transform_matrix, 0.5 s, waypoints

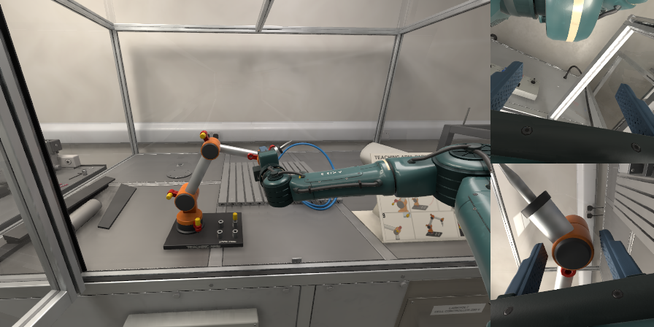R 639 -344 268, 93 -36 0, -6 -18 -98, 62. L 152 209 418, 1 11 -99, 11 99 11, 110. Base. Head -24 19. Camera 114 -39 463, 86 -39 -32, -41 -91 0
right matrix: -0.353 -0.064 0.933 0.639 -0.916 -0.179 -0.359 -0.344 0.190 -0.982 0.005 0.268; gripper: 0.062
left matrix: -0.993 0.113 0.015 0.152 0.114 0.987 0.113 0.209 -0.002 0.114 -0.993 0.418; gripper: 0.110
base: 0.000 0.000 0.000
head: -0.427 0.329

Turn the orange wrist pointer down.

right matrix: -0.352 -0.055 0.934 0.641 -0.919 -0.167 -0.356 -0.343 0.175 -0.985 0.008 0.268; gripper: 0.032
left matrix: -0.993 0.113 0.015 0.153 0.114 0.987 0.113 0.209 -0.002 0.114 -0.993 0.418
head: -0.412 0.334
